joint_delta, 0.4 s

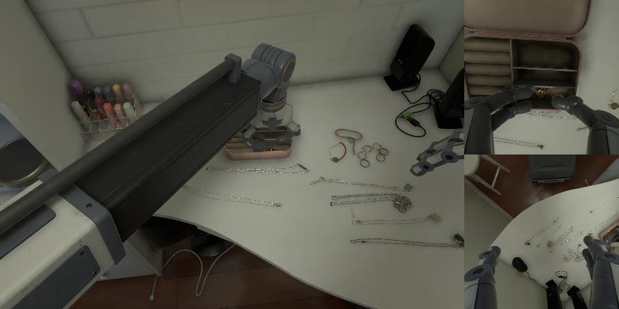R joints -4 102 202 0 -102 -86, 658 -131 303, 0 0 -100, 0 100 0, 126, tips 0 -75 146, 12 74 147, -12 74 147. L joints 5 78 267 0 -76 125, 734 224 35, 4 0 -100, 63 -77 3, 27, tips 0 23 130, 12 -21 130, -12 -22 130. Torso joints 658. Camera 344 -22 653, 41 40 -82, 63 -77 -6

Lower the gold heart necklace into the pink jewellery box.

L501531498502456498500t500500499i500499500m500500500
